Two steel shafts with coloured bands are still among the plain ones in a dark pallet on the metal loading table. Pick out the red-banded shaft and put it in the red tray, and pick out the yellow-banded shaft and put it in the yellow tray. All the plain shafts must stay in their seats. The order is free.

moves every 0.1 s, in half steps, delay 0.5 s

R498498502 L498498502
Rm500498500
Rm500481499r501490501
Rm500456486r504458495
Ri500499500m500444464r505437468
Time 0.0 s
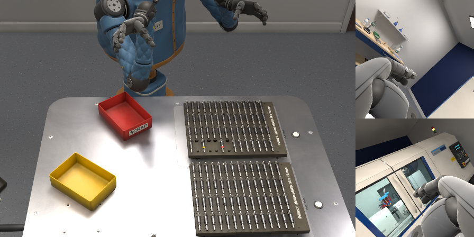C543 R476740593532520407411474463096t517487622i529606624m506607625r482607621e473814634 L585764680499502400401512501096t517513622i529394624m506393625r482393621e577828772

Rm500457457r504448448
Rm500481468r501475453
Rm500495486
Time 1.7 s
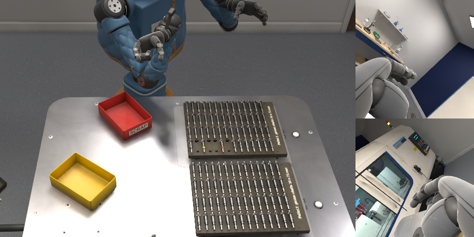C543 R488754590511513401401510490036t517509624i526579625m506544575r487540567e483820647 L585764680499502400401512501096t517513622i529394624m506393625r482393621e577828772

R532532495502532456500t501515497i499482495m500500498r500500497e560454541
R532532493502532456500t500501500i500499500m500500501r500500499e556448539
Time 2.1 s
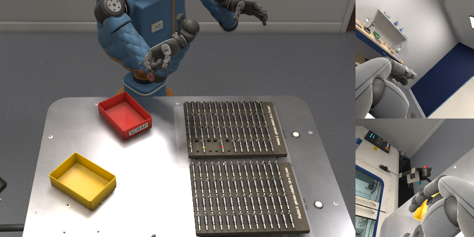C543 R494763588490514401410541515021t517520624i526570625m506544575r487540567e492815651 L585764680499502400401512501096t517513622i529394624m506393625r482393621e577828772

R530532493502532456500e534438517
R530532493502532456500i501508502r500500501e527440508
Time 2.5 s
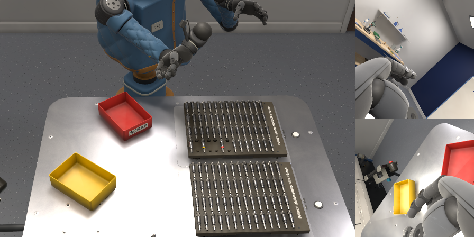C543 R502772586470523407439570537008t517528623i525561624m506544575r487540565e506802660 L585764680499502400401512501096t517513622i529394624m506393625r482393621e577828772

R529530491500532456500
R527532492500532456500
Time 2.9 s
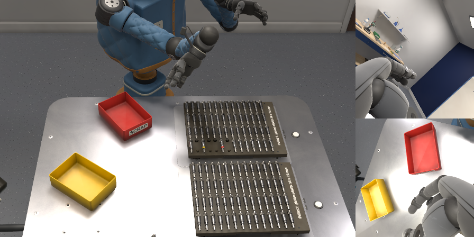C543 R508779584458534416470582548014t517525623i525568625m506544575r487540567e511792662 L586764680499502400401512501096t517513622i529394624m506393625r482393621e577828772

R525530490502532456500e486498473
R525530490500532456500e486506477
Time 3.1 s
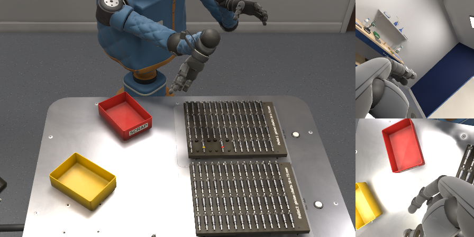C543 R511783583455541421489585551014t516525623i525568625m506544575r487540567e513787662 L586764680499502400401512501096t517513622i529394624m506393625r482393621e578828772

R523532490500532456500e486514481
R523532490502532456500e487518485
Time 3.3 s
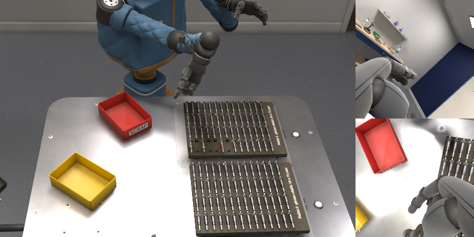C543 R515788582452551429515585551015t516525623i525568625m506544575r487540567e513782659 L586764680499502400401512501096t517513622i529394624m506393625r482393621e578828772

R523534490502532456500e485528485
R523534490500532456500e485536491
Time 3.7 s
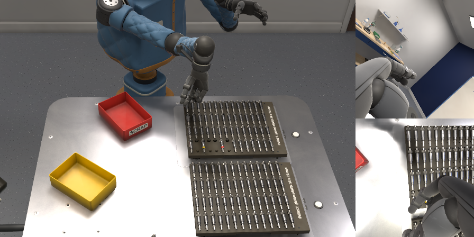C543 R521795581455565439549575545015t516525623i525568625m506544575r487540567e511782656 L585764680499502400401512501096t517513622i529394624m506393625r482393621e577828772

R521536490500532456500e484546501
R519536490500532456500e485550507
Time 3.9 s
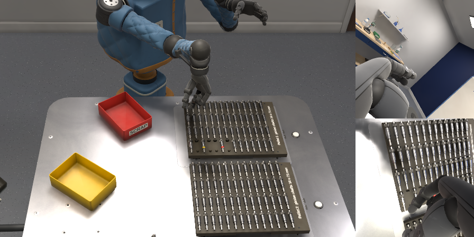C543 R524799580459573446566565538015t516525623i525568625m506544575r487540567e509784654 L585764680499502400401512501096t517513622i529394624m506393625r482393621e577828772

R519538492502532456500e483556510
R519538492502532456500e481556516
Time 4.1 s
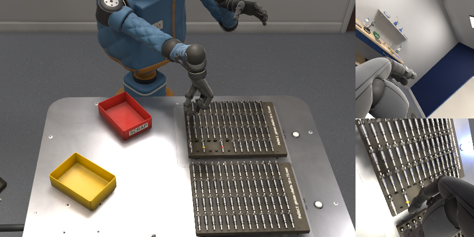C543 R527803579465580450580553529015t516525623i525568625m506544575r487540567e508788653 L585764680499502400401512501096t517513622i529394624m506393625r482393621e577828772

R521546488500530458500e493544529
R525556486501528462500e510522543
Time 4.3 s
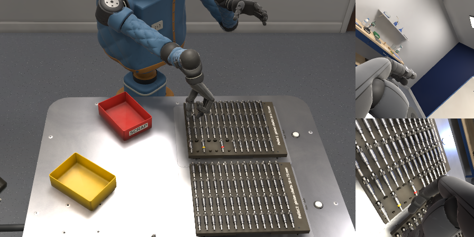C543 R530808578473585454590539519015t516525623i525568625m506544575r487540567e507793653 L585764680499502400401512501096t517513622i529394624m506393625r482393621e577828772

R521562486499522472500e516508539
R513556489499510486500e510502521
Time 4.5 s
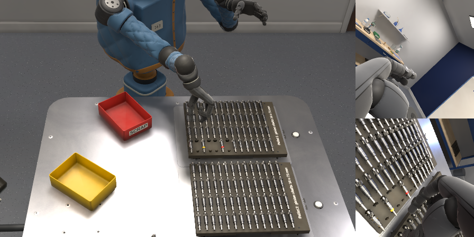C543 R533812577482589458597523507015t516525623i525568625m506544575r487540567e505798654 L585764680499502400401512501096t517513622i529394624m506393625r482393621e577828773

R505538491
R502514498500500500500
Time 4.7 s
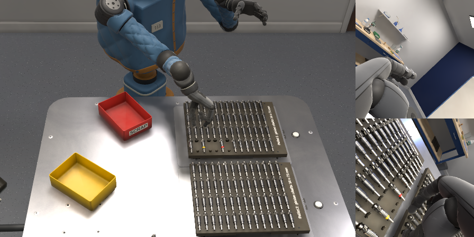C543 R536817575492591460600507495015t516525623i525568625m506544575r487540567e503805656 L585764680499502400401512501096t517513622i529394624m506393625r482393621e578828772

hold
R498496502
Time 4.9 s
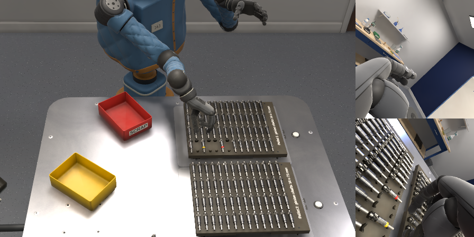C543 R539824574501592461599493485015t516525623i525568625m506544575r487540567e504807661 L585764680499502400401512501096t517513622i529394624m506393625r482393621e577828772

hold
R498500502
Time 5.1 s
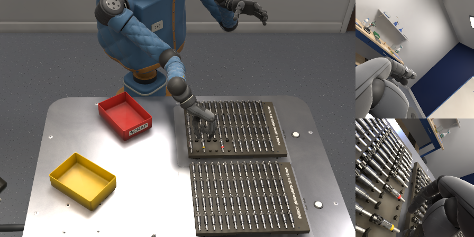C543 R540830572503592461598490483015t516525623i525568625m506544575r487540567e505808663 L586764680499502400401512501096t517513622i529394624m506393625r482393621e577828772

R498504504
R500508504
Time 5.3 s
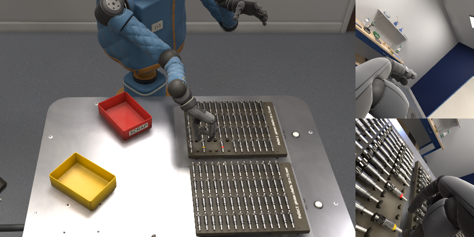C543 R540831572503592461598490482015t516525623i525568625m506544575r487540567e505808663 L585764680499502400401512501096t517513622i529394624m506393625r482393621e577828772

R500508504
R501508506
R498508504
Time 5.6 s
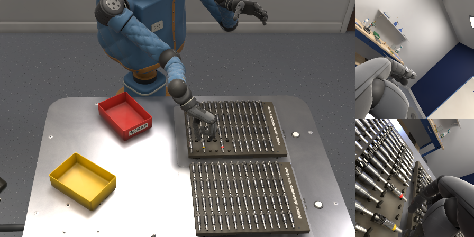C543 R540831572503592461598490482015t516525623i525568625m506544575r487540567e505808664 L585764680499502400401512501096t517513622i529394624m506393625r482393621e577828772

R498508504
R498508504
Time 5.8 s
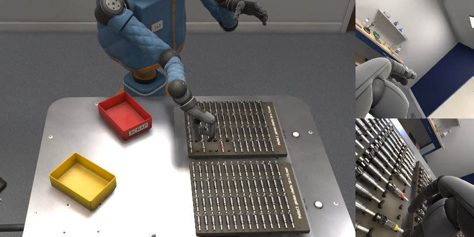C543 R540832572503592461598490482015t516525623i525568625m506544575r487540567e505808664 L585764680499502400401512501096t517513622i529394624m506393625r482393621e577828772

R500508504e505498506
R500508504e504496504
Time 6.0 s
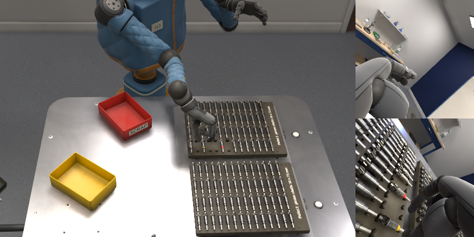C543 R541833573503592461598490482015t516525623i525568625m506544575r487540567e505809664 L585764680499502400401512501096t517513622i529394624m506393625r482393621e577828772

R500508504
R498508502
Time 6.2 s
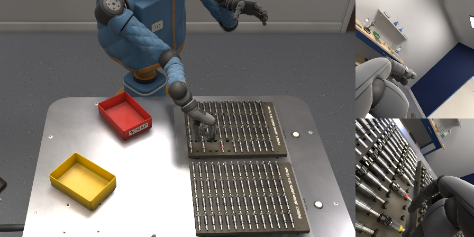C543 R541834573503592461598490482015t516525623i525568625m506544575r487540567e505810665 L585764680499502400401512501096t517513622i529394624m506393625r482393621e577828772

R498510502
R498508502
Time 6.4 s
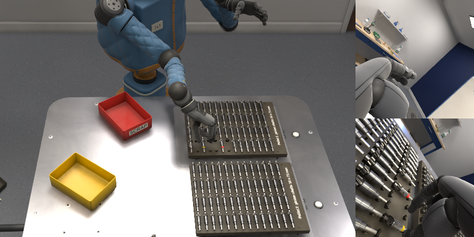C543 R541836573503592461598490482015t516525623i525568625m506544575r487540567e505810666 L585764680499502400401512501096t517513622i529394624m506393625r482393621e578828772

R498508502
R498508500e502496502
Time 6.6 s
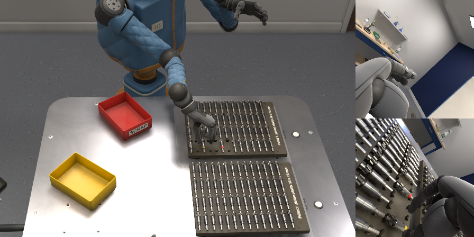C543 R541836573503592461598490482015t516525623i525568625m506544575r487540567e505809666 L586764680499502400401512501096t517513622i529394624m506393625r482393621e578828772

R498508500
R498508502
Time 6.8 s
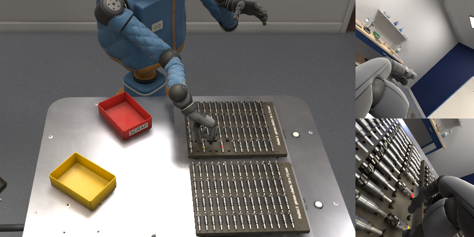C543 R541838573503592461598490483015t516525623i525568625m506544575r487540567e505810666 L585764680499502400401512501096t517513622i529394624m506393625r482393621e577828772

R498510502
R498508502
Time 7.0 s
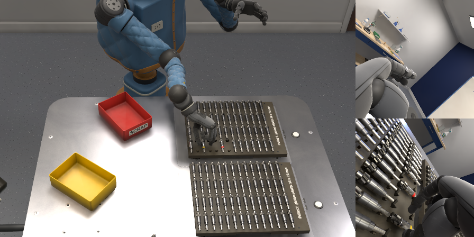C543 R541839574503592461598490482015t516525623i525568625m506544575r487540567e505810666 L585764680499502400401512501096t517513622i529394624m506393625r482393621e577828772

R498508500
R498498500
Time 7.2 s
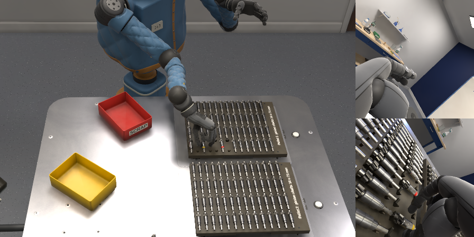C543 R541840573503592461598490482015t516525623i525568625m506544575r487540567e505810667 L585764680499502400401512501096t517513622i529394624m506393625r482393621e577828772

R498498500500500500500t502499501
hold
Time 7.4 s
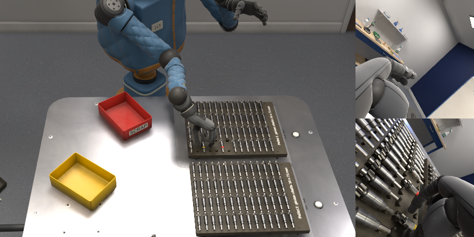C543 R541841573503592461598490482014t516525623i525568625m506544575r487540567e505810667 L585764680499502400401512501096t517513622i529394624m506393625r482393621e577828772

hold
hold
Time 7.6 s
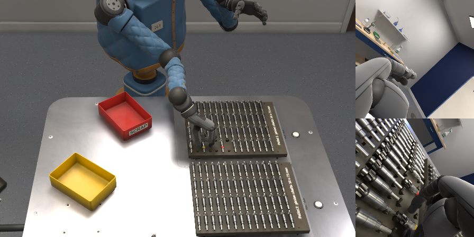C543 R541841574503592461598490482015t515525623i525568625m506544575r487540567e505810667 L585764680499502400401512501096t517513622i529394624m506393625r482393621e577828772

Rt502499500
Rt502502500i500498500
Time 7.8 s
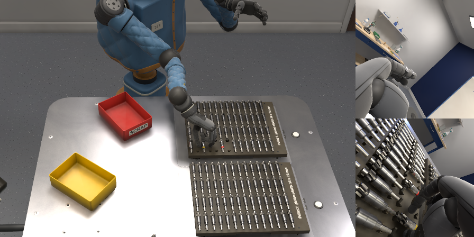C543 R541841573502592461598490482015t516525623i525568625m506544575r487540567e505810667 L586764680499502400401512501096t517513622i529394624m506393625r482393621e577828772

Rt501506500i500494500
hold
Ri499494500
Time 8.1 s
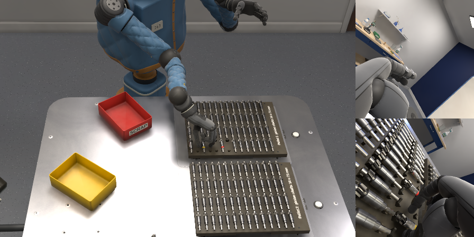C543 R541841573502592461598490483015t516525624i525568625m506544575r487540567e505810667 L585764680499502400401512501096t517513622i529394624m506393625r482393621e577828772

Ri499494500
Rt500501500i499494500
Ri499494500
Ri499494500
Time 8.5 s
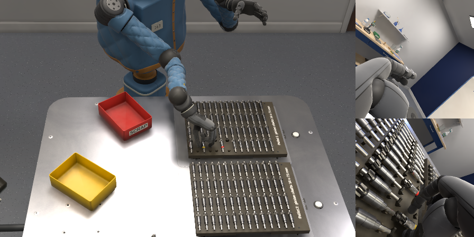C543 R541841573502592461598490482013t516526624i525566625m506544575r487540567e505810667 L585764680499502400401512501096t517513622i529394624m506393625r482393621e577828772

Ri499493499
Rt501506499i500496498
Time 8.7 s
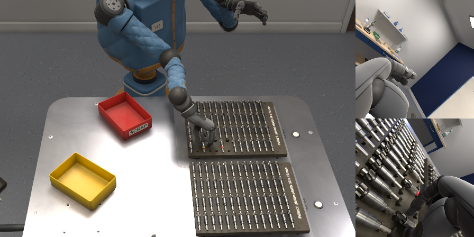C543 R541841574502592461598490482008t516529624i525562625m506544575r487540567e505810667 L585764680499502400401512501096t517513622i529394624m506393625r482393621e577828772

Rt501509498i499495497m500500497r500500497
hold
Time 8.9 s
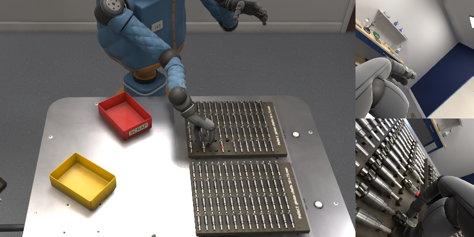C543 R541841574502592461598490482006t516529624i525559625m506544575r487540567e505810667 L585764680499502400401512501096t517513622i529394624m506393625r482393621e577828772

Rt501509498i499493498m500500497r500500497
Rm500500497r500500497
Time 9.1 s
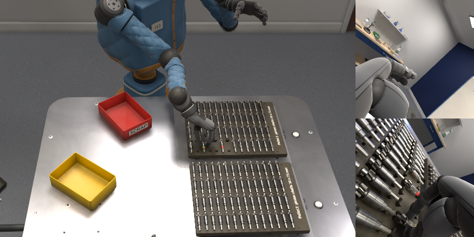C543 R541841574502592461598490482005t516528624i524556626m506544575r487540567e505810667 L585764680499502400401512501096t517513622i529394624m506393625r482393621e577828772

hold
R498498500m500500497r500500497
